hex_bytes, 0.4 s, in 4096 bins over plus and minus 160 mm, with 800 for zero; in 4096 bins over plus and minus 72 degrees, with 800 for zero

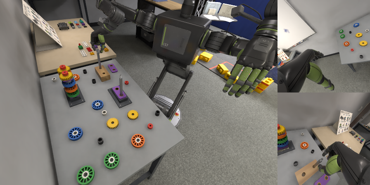R -216 391 726, -10 98 -19, -90 -1 43, 19, tips 15 23 124, 15 70 126, 6 43 74, -10 41 66, -21 39 60. L 324 257 331, 0 100 0, 57 0 82, 96, tips 15 12 123, 21 -106 124, 4 -106 125, -13 -107 122, -28 -104 102. Base. Camera 565, 5 71 70, 100 -7 0

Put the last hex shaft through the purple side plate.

7CD81493C7EC7FD864CE1800800800800800800800800800800800800800800800800800800800800800000800800800800800800800800800800800800800800800800800800
